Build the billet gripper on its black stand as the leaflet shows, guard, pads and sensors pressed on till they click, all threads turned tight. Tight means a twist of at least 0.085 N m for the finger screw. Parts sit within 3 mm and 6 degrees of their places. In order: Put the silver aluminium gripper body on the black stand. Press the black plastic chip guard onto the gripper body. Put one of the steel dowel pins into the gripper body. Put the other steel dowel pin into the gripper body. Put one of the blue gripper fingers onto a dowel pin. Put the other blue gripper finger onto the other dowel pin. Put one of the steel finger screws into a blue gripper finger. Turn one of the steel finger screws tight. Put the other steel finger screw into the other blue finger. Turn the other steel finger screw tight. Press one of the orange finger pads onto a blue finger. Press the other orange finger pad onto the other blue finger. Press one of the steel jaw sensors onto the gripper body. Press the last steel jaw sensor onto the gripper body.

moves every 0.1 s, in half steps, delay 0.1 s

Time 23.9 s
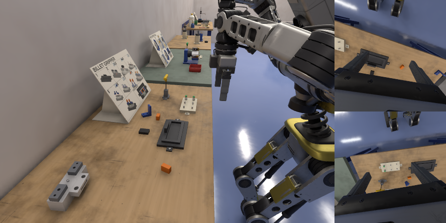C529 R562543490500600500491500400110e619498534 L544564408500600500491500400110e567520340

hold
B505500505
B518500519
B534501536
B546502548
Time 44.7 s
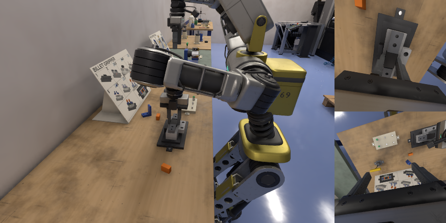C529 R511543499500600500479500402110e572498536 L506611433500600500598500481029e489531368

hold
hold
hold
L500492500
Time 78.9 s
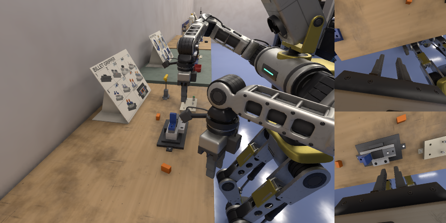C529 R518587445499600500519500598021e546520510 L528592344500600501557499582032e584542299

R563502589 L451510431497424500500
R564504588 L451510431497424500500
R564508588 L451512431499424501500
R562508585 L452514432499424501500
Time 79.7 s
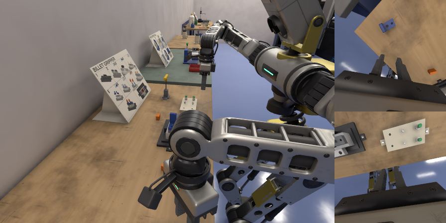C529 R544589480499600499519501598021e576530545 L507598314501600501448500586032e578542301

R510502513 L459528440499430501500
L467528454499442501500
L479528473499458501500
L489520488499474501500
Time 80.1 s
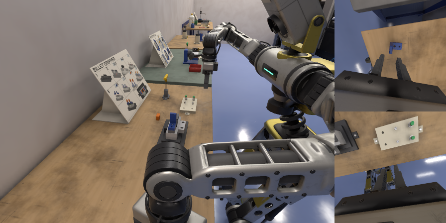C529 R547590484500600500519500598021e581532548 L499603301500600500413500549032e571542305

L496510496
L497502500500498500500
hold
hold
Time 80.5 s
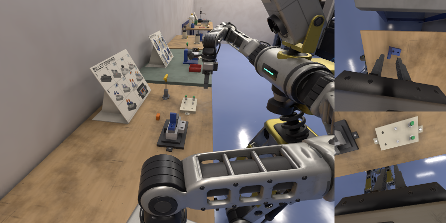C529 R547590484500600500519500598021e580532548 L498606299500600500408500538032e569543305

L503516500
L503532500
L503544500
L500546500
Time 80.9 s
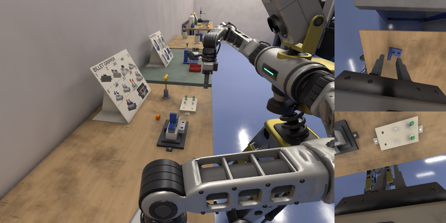C529 R547590484500600500519500598021e580532548 L498609299500600500408500539032e569544305

L500544500
L501536499
L501520499
hold
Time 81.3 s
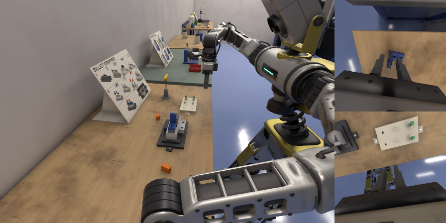C529 R547590484500600500519500598021e580532548 L498618299500600500408500539032e568547306

hold
L500500500500498500468
hold
L500500500500500500500
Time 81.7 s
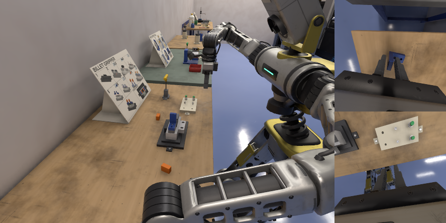C529 R547590484500600500519500598021e580532548 L498619299500600500407500538010e568547306

hold
hold
hold
L501480507500504500500
L502462517500508500500e509480497
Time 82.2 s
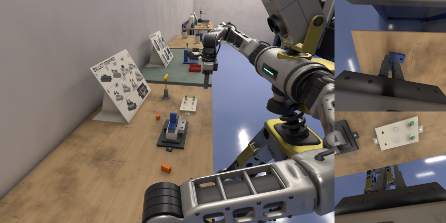C529 R547590484500600500519500598021e580532548 L498619299500600500408500538009e568547306

L503448544500514500500
L505446569500520500500
L506444588500524500500
L508446595501526499500
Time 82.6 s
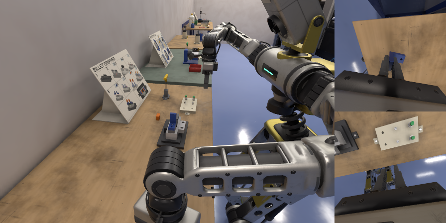C529 R547590484500600500519500598021e580532548 L499608310500600500413500549009e570543305

L507450601501528499500
L507454603500528500500
L507456603500528500500e477472519
L507458603501528499500e473472523
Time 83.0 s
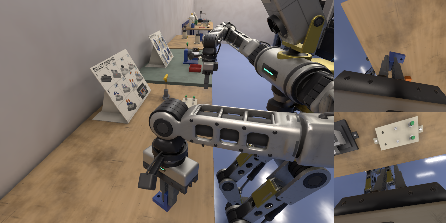C529 R547590484500600500519500598021e580532548 L500597332500600499425500566009e569539306

L507460603501526499500e468474528
L509462605500526500500e467472532
L507464606501528501500e464470537
L507466606501528499500
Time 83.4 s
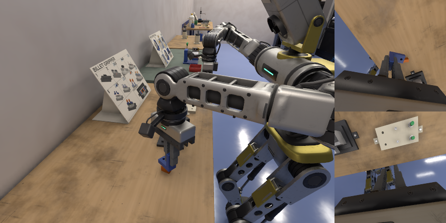C529 R547590484500600500519500598021e580532548 L502589354500600499440500580009e562533312

L509468608501528499500
L509470608500528500500
L509472608501526501500
L509476608503526500500
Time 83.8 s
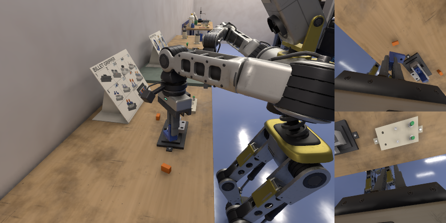C529 R547590484500600500519500598021e580532548 L504582377500600499458501591009e553527322

L507480609501528499500
L509482611500528500500e463476580
L509488613500526500500
L509492611501526501500
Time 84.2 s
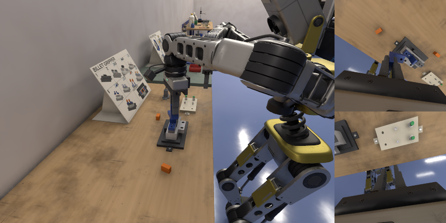C529 R547590484500600500519500598021e580532548 L505578401500600500477500597009e544523338

L509502611503528500500
L507512609501528501500
L507528606500528500500
L508544598500526500500
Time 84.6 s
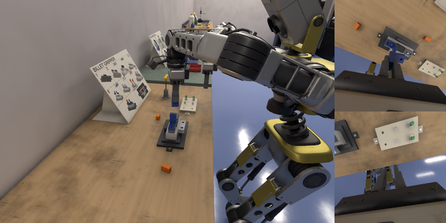C529 R547590484500600500519500598021e580532548 L507579424500600500497500600009e538522357

L507564577501526501500
L503578552501524501500
L502570528503518500500
L501550510501512499500
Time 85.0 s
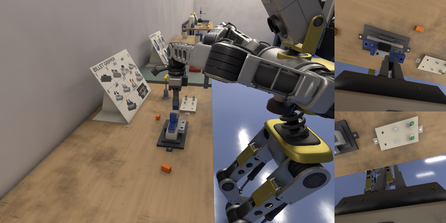C529 R547590484500600500519500598021e580532548 L508593439500600500515500599009e534529372

R500500500 L500526500500506500500
hold
hold
L500500500
hold
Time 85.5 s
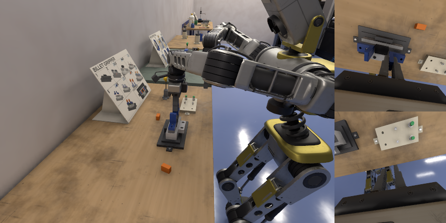C529 R547590484500600500519500598021e580532548 L508598440501600500519500598009e533533373

L499504499
L499506499499498501500
L499506499
L500506500
L500510500
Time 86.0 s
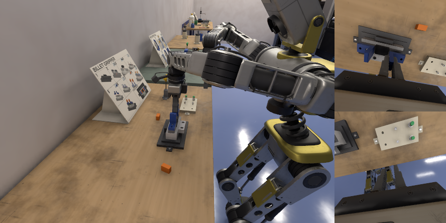C529 R547590484500600500519500598021e580532548 L508599440500600500518500598009e533534373

L500514500
hold
hold
hold
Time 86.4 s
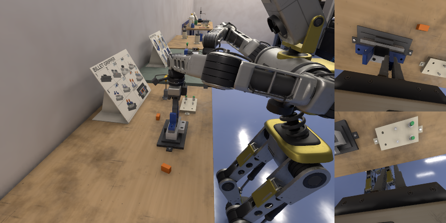C529 R547590484500600500519500598021e580532548 L508601440500600499518501598009e532535373

L500506500
L500514500
hold
hold
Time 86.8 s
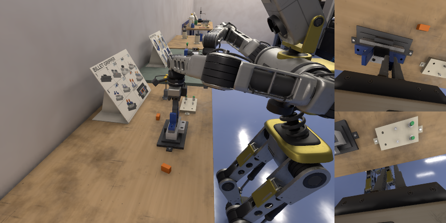C529 R547590484500600500519500598021e580532548 L508602440500600500518500598009e532535373

L500508500500500500500
hold
L500508500500500500512
hold
R499500501500498500500 L500500500
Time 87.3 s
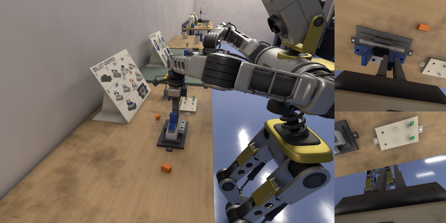C529 R547590484500600500519500598021e580532548 L508603440500600500518500598021e532536373

R494502503500486500500 L500480500
R488506508500472500500 L500460500
R481512512500456500500 L500448497
R477516516500442500500 L504446490
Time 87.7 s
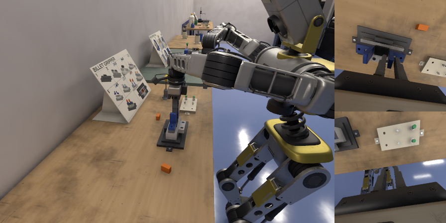C529 R546590485500600500509500600021e580533548 L508599440500600500518500598021e533534373

R473518518500432500500 L518456466
R471520519500426500503e499508501 L531468440e513466435
R471520519500426500500e499506501 L540478420
R471520519500426500500e497506500 L547486411
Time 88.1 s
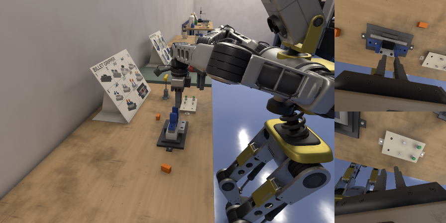C529 R540594489500600500462500592021e580536549 L511590433500600500518500598021e535527365

R471522519500424500500 L549492406
R473522518501424501500 L549496406
R473522518501426501500 L549500406
R473524518500426500500 L549502406
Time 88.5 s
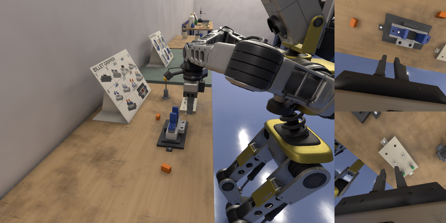C529 R534599493500600500419500558024e579538549 L522587414499600500518500598021e541524344

R473526518500424500500 L549504406
R473526518499424501500e492506497 L549504406
R476526518499426501500e494500497 L549506406
R477528516500426500500e492504497 L549506406
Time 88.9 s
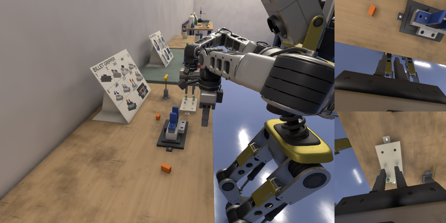C529 R528604497500600500400500507024e577540549 L532588394499600501518500598021e552526324

R481528512501430501500e493508498 L546508409
R486528508500436500500 L543506418
R490524507500452500500 L534506437
R496516504500468500500 L522504457
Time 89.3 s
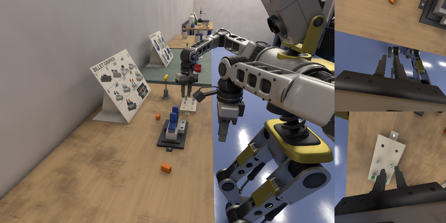C529 R524610499500600500410500457024e576541548 L542589375500600501518499598021e569533308

R499508501500484500500 L509502478
hold
hold
L500500500
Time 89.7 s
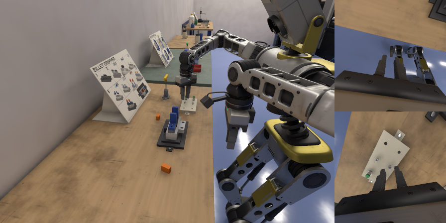C529 R523612500500600500417500444024e575542548 L545590369500600500518500598021e575536303

R501502501
R501514501
R501528501
R500532500
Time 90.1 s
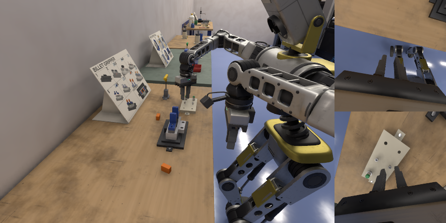C529 R524614500500600500417500444024e575542548 L545590369500600500518500598021e575536304

R500528500
R500516500501498501500
R500506500
R501500499500500500500
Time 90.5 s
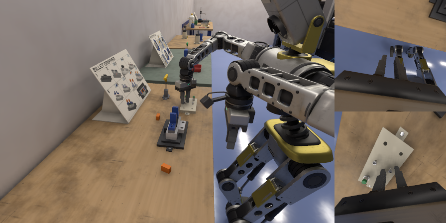C529 R524619500500600500417500444024e574544548 L545590369500600500518500598021e575536304

hold
hold
R500500500500500500476
hold
hold
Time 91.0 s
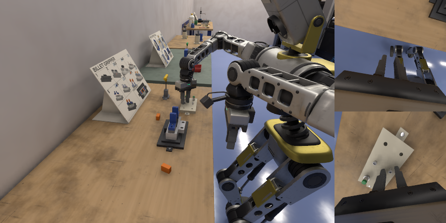C529 R524619500500600500417500444013e574544548 L545590369500600500518500598021e575536304

hold
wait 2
R500482500500498500500
R499464499500494500500
R493450479500474500500
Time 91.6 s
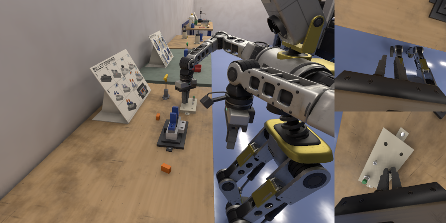C529 R524618500500600500418500443009e574544548 L545590369500600500518500598021e575536304

R488444459500452500500
R482444437500436500500e455468471
R479452426500432500500e444464459
R477460417500430500500e439466450
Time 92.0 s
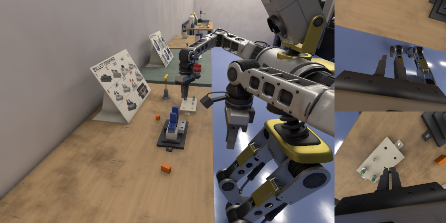C529 R522607492500600500439500421009e570539544 L545590369500600500518500598021e575536304

R475464413500430500500
R474468412500430500500
R475474410500430500500
R475480410500430500500
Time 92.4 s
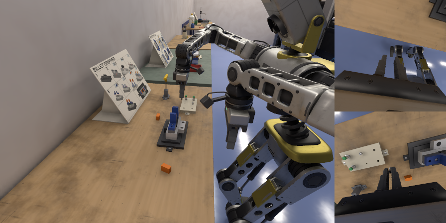C529 R516599474500600501487501401009e556533533 L545590369500600500518500598021e575536304

R475484410500430500500
R477496417500434500500e456498434
R479508429499442501500e463502438
R486520453497458500500
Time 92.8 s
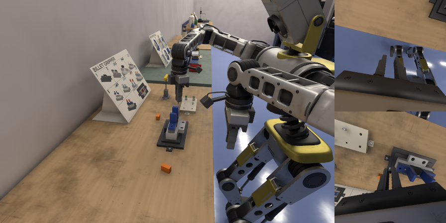C529 R511595455500600501537501407009e545532518 L545590369500600500518500598021e575536304

R494526476499474499500
R497520494
hold
R500500500500500503500
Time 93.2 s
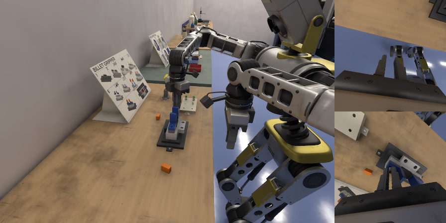C529 R509600448500600500556500417009e541534512 L545590369500600500518500598021e575536304

hold
R500498500500500500500
hold
R500500500
